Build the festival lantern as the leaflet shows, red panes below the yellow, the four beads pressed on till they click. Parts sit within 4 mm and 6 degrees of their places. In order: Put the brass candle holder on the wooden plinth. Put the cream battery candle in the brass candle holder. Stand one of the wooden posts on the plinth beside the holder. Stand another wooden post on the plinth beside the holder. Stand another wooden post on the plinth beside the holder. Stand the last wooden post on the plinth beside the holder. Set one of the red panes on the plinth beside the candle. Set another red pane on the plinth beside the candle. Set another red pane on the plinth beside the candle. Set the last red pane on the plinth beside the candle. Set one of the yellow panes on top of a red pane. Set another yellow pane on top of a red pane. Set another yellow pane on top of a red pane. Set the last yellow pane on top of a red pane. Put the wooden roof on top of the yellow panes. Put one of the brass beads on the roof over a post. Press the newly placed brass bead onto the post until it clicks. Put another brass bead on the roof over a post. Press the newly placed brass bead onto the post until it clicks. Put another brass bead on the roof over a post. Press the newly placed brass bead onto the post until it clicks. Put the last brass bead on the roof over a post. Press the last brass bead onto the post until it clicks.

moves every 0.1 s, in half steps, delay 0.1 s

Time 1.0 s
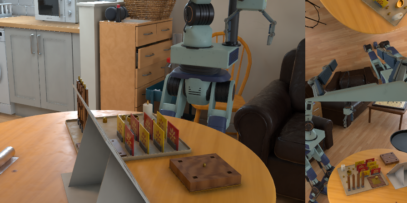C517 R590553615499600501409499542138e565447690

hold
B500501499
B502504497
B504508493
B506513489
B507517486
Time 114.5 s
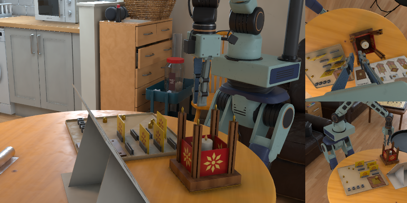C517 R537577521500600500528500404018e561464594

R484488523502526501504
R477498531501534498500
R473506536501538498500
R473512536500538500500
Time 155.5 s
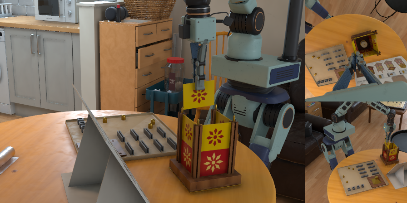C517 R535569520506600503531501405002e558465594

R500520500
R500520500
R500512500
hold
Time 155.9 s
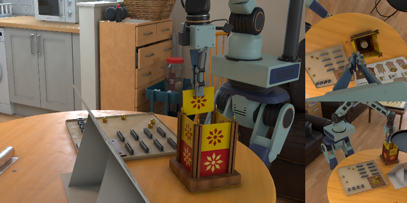C517 R535573520506600503531501405002e558466593

hold
hold
hold
R502506501498500504500
R506512501498500508500
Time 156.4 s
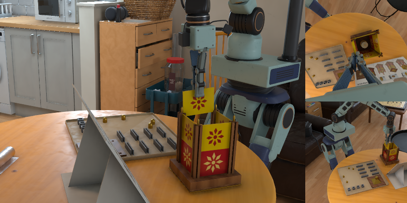C517 R535573520506600503531501405002e558466594

R508514502497500510500
R506518501498500508500
R504532502
R502548501499500502500
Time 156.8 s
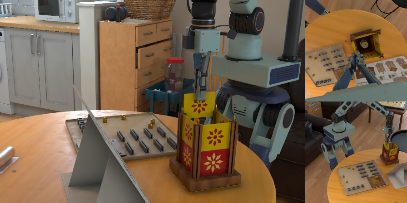C517 R537577521500600501531501405002e560465593

R498552499
R500546500
R500536500
R500524500
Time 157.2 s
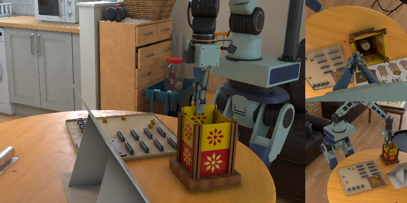C517 R537587521500600501531501405002e558469590

R500512500
hold
hold
R500500500500500500512
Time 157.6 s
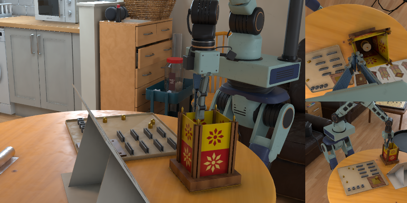C517 R537589521500600501531501405002e558469589

hold
hold
hold
hold
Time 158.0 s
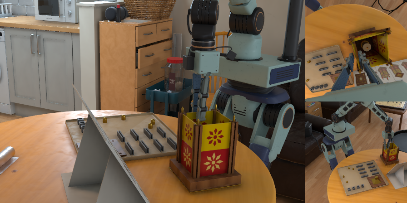C517 R537589521500600501531501405018e558469589

hold
R500478500e512490504
R500456500
R500444500
R497446501
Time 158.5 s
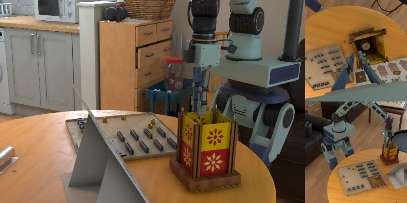C517 R537582521500600500531501405018e560466592

R487452504500502500500
R474460511500504500526
R447474520500508500500
R422488530500510500500
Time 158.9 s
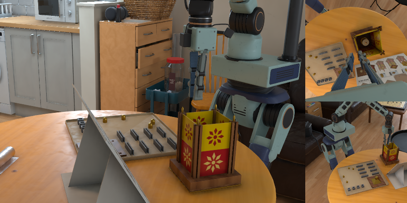C517 R531573523499600500528500404029e560464596

R409502537503510499500
R407512538501510498500
R410520535500510500500
R409526537499512502500
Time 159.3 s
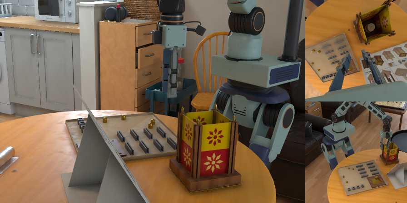C517 R511575531500600501520501402044e551467598

R410530535499512502500
R408534536500510500500
R410538535500510500500
R413542534499510502500
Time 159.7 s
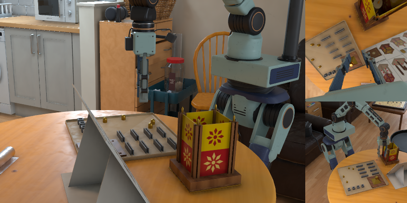C517 R491582539501600501512501401044e541474599

R417544532499510502500
R416550533501512503500
R421556532502512501500
R426562530500510500500
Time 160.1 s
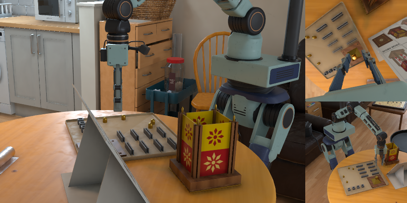C517 R473593546501600501504501400044e530485599

R442566522499510502500
R457568518499510502500
R476554508
R489538503499502502500e496520491
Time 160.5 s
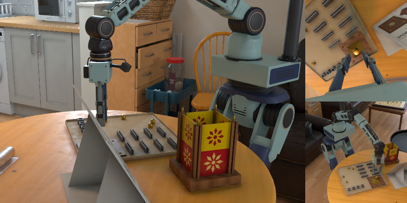C517 R464607550501600501498501400044e523497598

R498518499
hold
hold
hold
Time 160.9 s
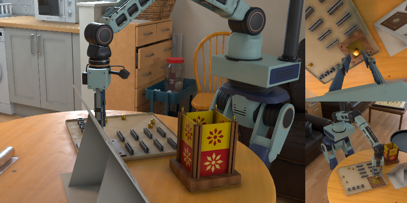C517 R463609550501600501497501400044e523498597

R501516498
R501534498
R501542498
R500536500
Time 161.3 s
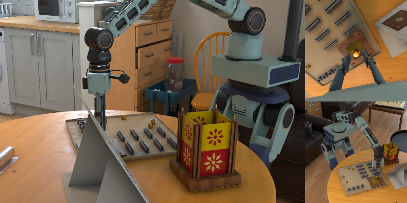C517 R463615549501600501497501400044e522501596

R500522500
hold
hold
R500498500500500500460
R500500500500500500460
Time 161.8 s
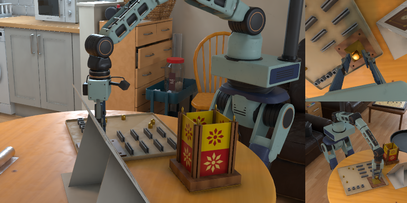C517 R463618549501600501497501400044e522503596

R500500500500500500460
R500500500500500500463
hold
hold
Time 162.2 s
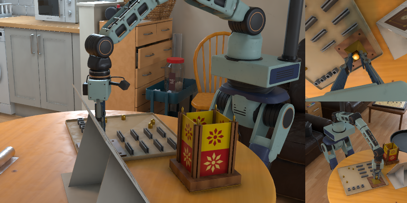C517 R463618549501600501497501400025e522503596

hold
hold
R500476500
R500448500
R500418500
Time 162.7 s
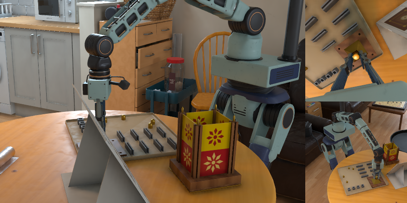C517 R463614549500600501497501400024e523500597

R502404501
R502406501
R504414497
R507412495
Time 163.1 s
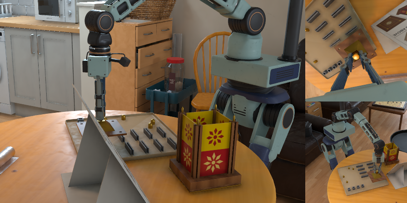C517 R464595549500600501497501400024e527490600

R516400490
R527398487
R537402481
R549412474
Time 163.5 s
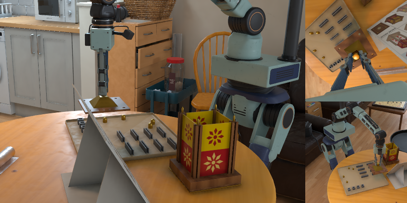C517 R468574547500600501497501400024e533480602

R559420467
R570428464
R577438459500500500500
R584452455
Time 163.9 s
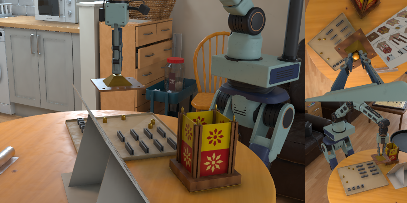C517 R482557540500600501497501400024e543471601

R589464453
R592474452
R593482451
R595492450
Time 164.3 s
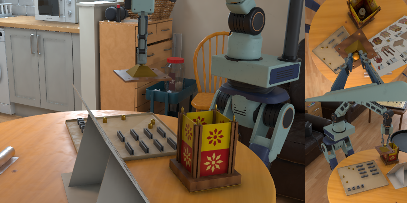C517 R501550530499600501497501400024e553465599

R595500450
R593508451e539494477
R593516451
R593528451
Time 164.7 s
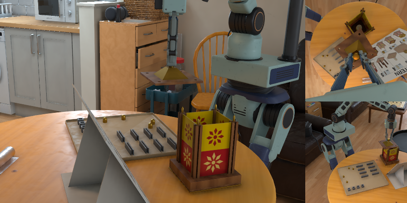C517 R521551519500600501497501400024e561464595

R588538455
R574548461
R555552472
R531548484
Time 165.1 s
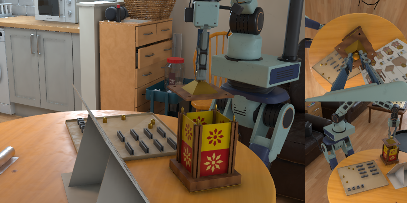C517 R538560510499600501497501400024e565466589

R512536495
R503518499
hold
hold
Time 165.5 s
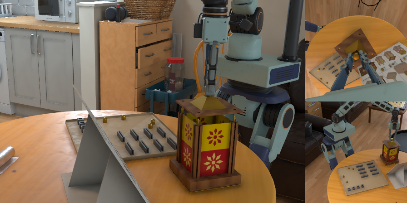C517 R541567509500600501497501400024e565467587

hold
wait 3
R497506501
R497514501
R499518502
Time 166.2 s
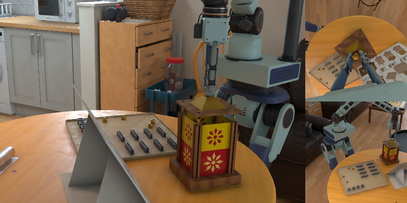C517 R541568509500600501497501400024e564468587

R502516501
R500508500
R500502500
hold
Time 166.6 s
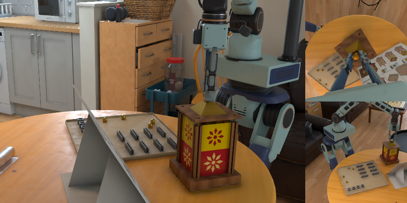C517 R541571509500600501497501400024e564468586

R500498500
R500500500
R500510500
R500520500500500500515
R500516500
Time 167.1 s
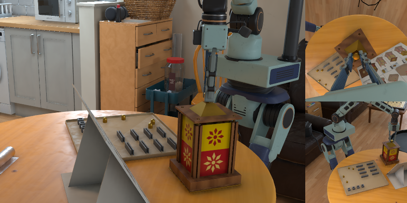C517 R541572509500600501497501400025e564469586

hold
hold
hold
hold
R500480500
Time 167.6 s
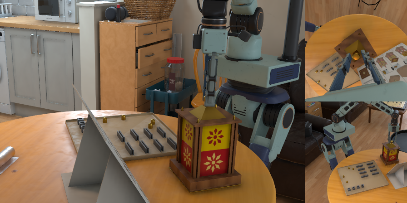C517 R541574509500600501497501400040e564469586

R499458502
R496450507500502500500
R494456517
R483472543500502500500
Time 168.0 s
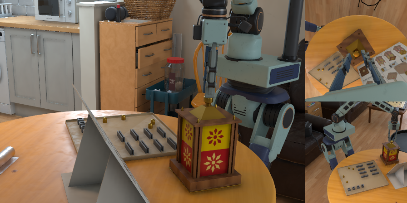C517 R540565510500600501496501400040e565466589

R474484570500504500492
R466502588
R463518595501504498500
R462532597501504498500
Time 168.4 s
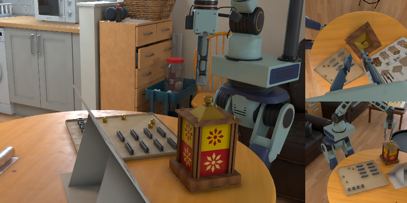C517 R535564526500600500494500400032e565458601

R463536595502504501500
R463540595502506501500
R463544595
R463548594500504500500
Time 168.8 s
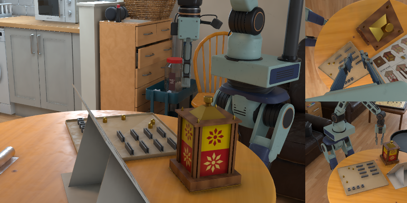C517 R526572546500600501491501400032e564455610

R464548589500504500500
R464550589502504501500
R464554592502506501500e484502514
R465556590e478506511
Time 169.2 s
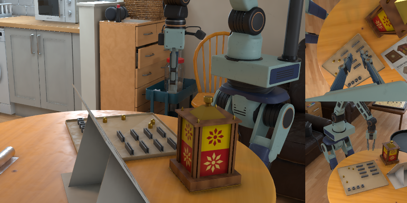C517 R519583566500600500488500401032e561454615

R465556586500504500500
R466558584500506500500
R466562584
R469568583502504501500
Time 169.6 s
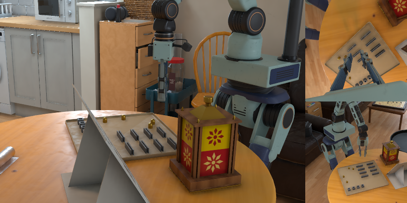C517 R512596585501600500484500401032e552457618

R469570578502504501500
R474572565502504501500
R479570550500504500500
R488560532
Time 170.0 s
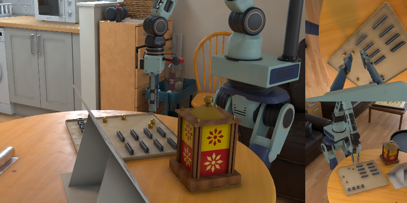C517 R506611600501600500481501402032e539465621

R494538512
R498518504
R500506500
hold
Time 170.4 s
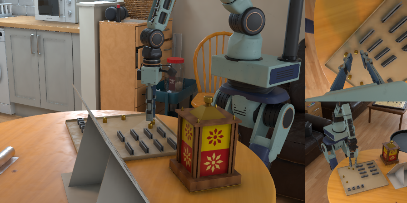C517 R504618603501600500480500402032e535469620

hold
R500514500
R498528499
R498532499
